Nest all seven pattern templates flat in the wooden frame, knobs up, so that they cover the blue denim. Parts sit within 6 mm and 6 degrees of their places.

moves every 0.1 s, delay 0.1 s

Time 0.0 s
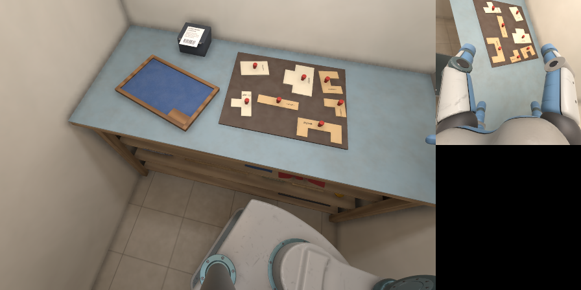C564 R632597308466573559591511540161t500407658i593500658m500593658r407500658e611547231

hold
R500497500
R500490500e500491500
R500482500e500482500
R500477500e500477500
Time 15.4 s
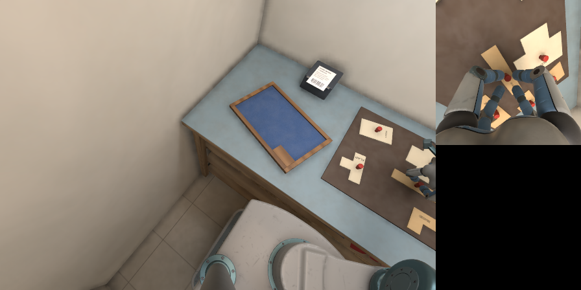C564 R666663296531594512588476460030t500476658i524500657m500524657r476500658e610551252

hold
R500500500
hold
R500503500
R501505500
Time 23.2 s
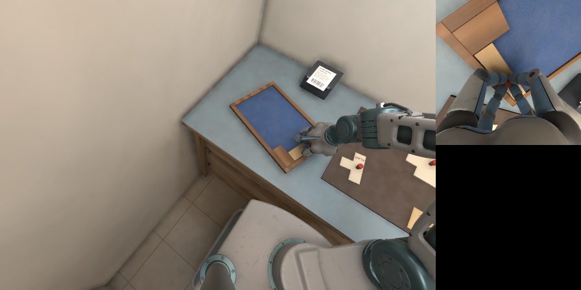C564 R582669333500595531569477569012t500485656i515500656m500515657r485500657e585549270

hold
hold
Rt500509496i485500492m500484491r517500491
Rt500499500i499500500m500499500r499500500
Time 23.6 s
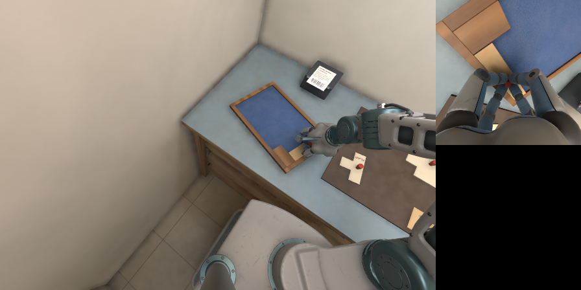C564 R582669333500595531569477569012t500485656i515500656m500516657r485500657e586549270

Rt500498500i502500500m500502500r498500500
Rt500496500i504500500m500504500r496500500
Rt500494500i506500499m500507499r493500500
R500500500t500492501i507500500m500507500r493500500
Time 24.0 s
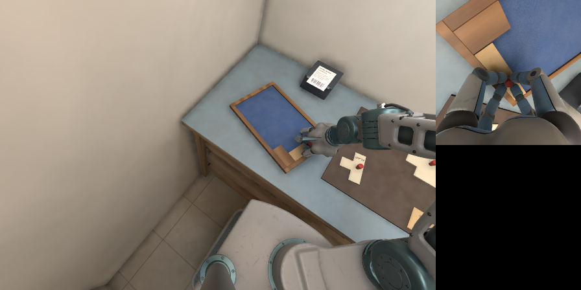C564 R582669333500595531569477569019t500482656i519500657m500519657r482500657e585549270

Rt500495501m500505500
Ri503500501r496500501
R500494500
R500483500501500501500
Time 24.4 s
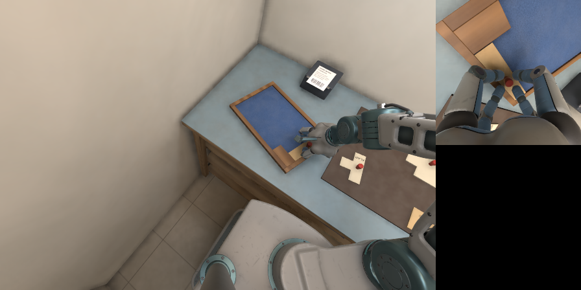C564 R582669333500595531569477569030t500475657i525500657m500525657r476500657e585549270

R507475499503503500500
R517473497506508500500r501500500
R527476495508513500500
R533481494509516499500
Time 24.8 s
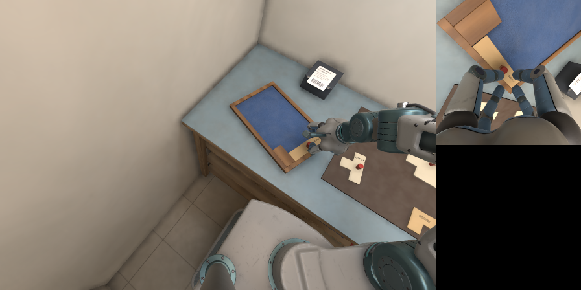C564 R587659332502593537574473562031t500475657i525500658m500525657r475500658e587546261

R536486494508517498500
R537490494507517498500
R539492493507518498500
R539493493507518498500r499500500
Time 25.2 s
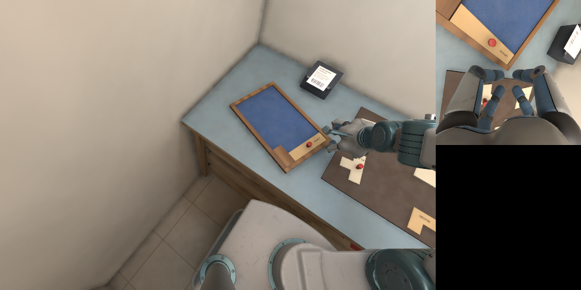C564 R602653330515588545586466539031t500475657i525500658m500525657r476500657e589544251

R539495494506519497500e503502493
R540496494504519497500e503503498
R540497494503519498500e504503502
R540497494503519498500e505502506
